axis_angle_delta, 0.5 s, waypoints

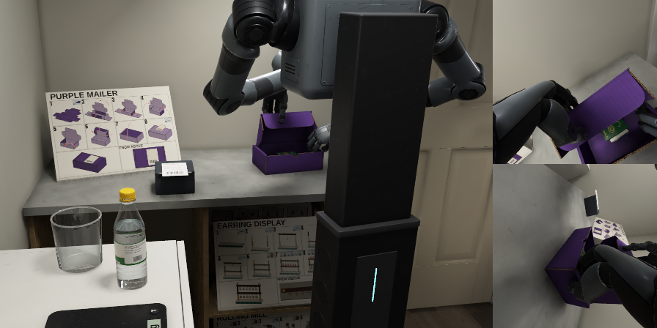R 520 -192 909, 61 1 -79, -1 100 1, 4, tips 18 39 122, 25 59 124, 6 60 122, -14 58 122. L 574 -51 1024, -13 0 -99, -99 0 13, 37, tips 17 -19 123, 26 -72 124, 6 -72 124, -15 -71 121. Base. Camera -1048 625 1457, 89 -31 -33, -32 -95 2

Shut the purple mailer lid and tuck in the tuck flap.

right position: 0.0 0.0 -0.1; rotation: -0.55 -0.31 -0.78 0.7; gripper: 0.7; thumb: 0.0 -0.2 0.0; index: 0.0 0.2 0.0; middle: 0.0 0.1 0.0; ring: 0.0 0.4 0.1
left position: 0.1 0.0 -0.2; rotation: -0.43 -0.87 0.26 0.1; gripper: 2.3; thumb: 0.0 -0.5 -0.1; index: 0.0 0.3 -0.1; middle: 0.0 0.1 -0.1; ring: 0.0 0.1 0.0
base: 0.0 0.0 0.0
